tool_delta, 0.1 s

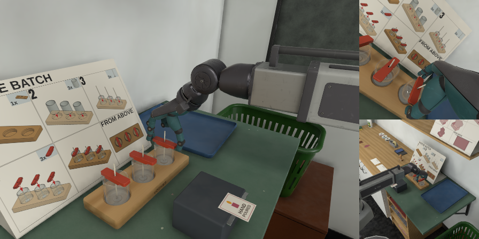R -27 343 574, 0 100 0, -84 1 55, 81, tips 15 -1 122, 24 95 122, 6 95 123, -8 30 70, -18 31 62. Camera 426, 2 43 90, 100 -5 0

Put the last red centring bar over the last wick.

R500500492t500500500i500500500m500500500r500501507l500500506
